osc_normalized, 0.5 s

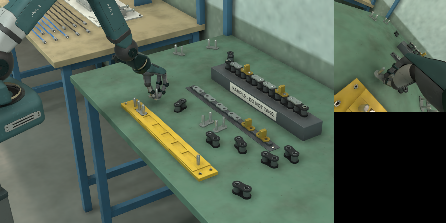R 598 -60 44, 0 0 -100, 99 -14 0, 1, tips 16 38 124, 22 54 126, 5 54 125. Base. Camera -561 -1306 950, 60 62 -50, 70 -72 -5

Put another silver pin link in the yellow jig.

[-0.395, -0.319, 0.223, -0.047, 0.075, -0.088, 1.00, 0.000, 0.000, 0.000, 0.000, 0.000, 0.000, 0.000, 0.000, 0.000, 0.000, 0.000, 0.000]
